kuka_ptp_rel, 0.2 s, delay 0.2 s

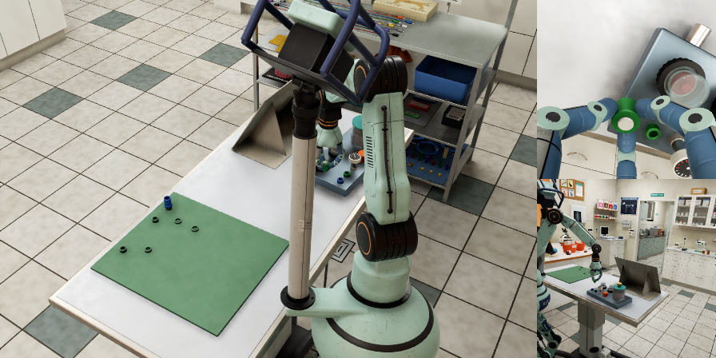R joints -17 15 111 -3 47 58, 408 130 107, -1 0 -100, 78 -63 -1, 20, tips 0 -18 146, 15 9 146, -16 9 146. Torso joints 282. Base. Camera -1002 236 1225, 76 4 -64, 5 -100 0

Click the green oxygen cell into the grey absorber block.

PTP_REL {A1 2.79, A2 1.34, A3 -0.29, A4 0.44, A5 -1.09, A6 -3.67}
GRIP(5.3)
